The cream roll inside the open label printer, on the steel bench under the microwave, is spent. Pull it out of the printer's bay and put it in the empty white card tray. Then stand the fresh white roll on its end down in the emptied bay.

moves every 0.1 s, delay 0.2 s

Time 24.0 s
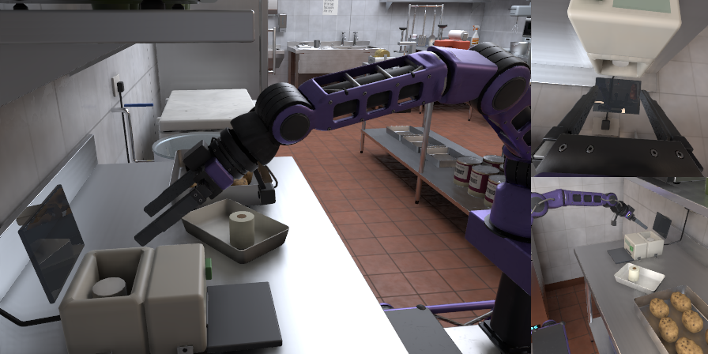C521 R462571385421561490512500401078e596522422

R510493501
hold
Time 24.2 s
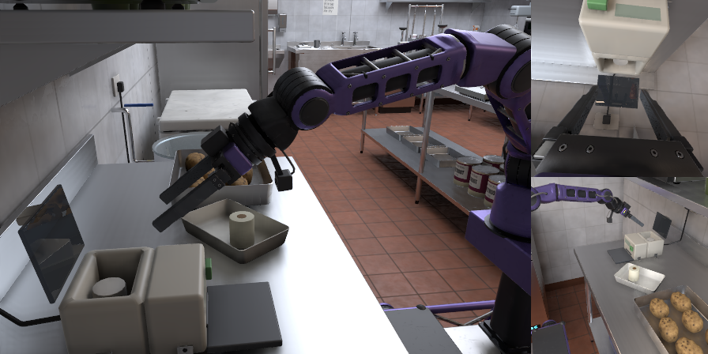C521 R467568386421561491512500401078e599518422

hold
hold
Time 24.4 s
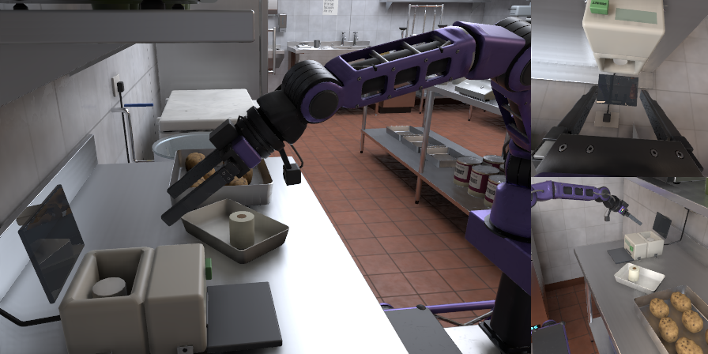C521 R468566386422561491512500401078e601517423

hold
hold
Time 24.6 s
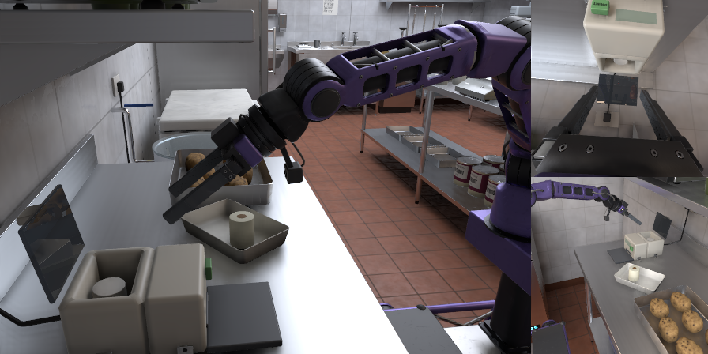C521 R468566386422562491512500401078e600518423

hold
hold
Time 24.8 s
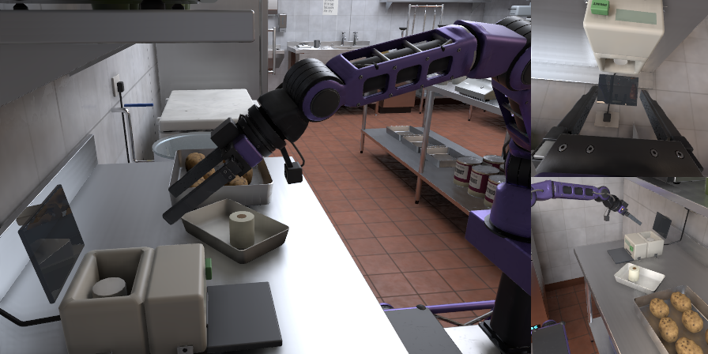C521 R468566386422562491512500401078e600518423

hold
hold
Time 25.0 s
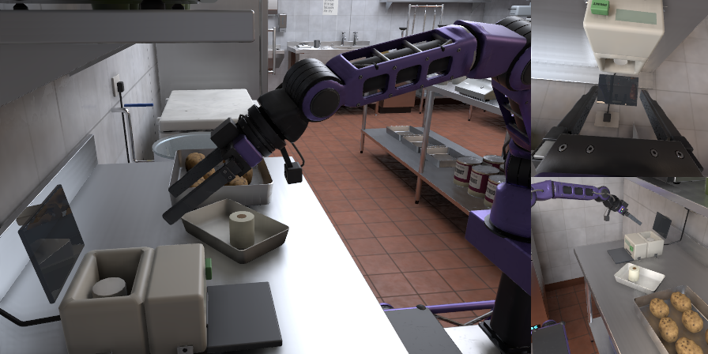C521 R468566386422562491512500401078e600518423

hold
hold
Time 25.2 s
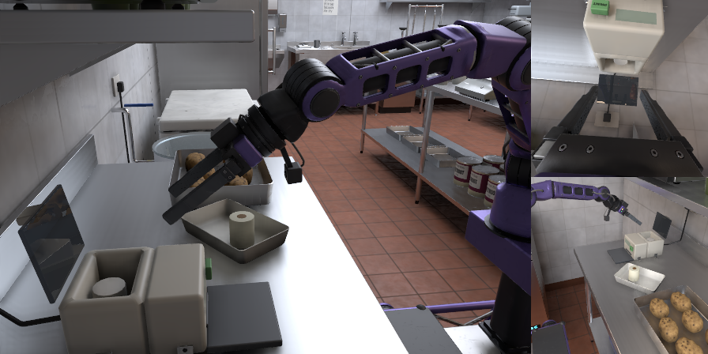C521 R468566386422562491512500401078e600518423

done
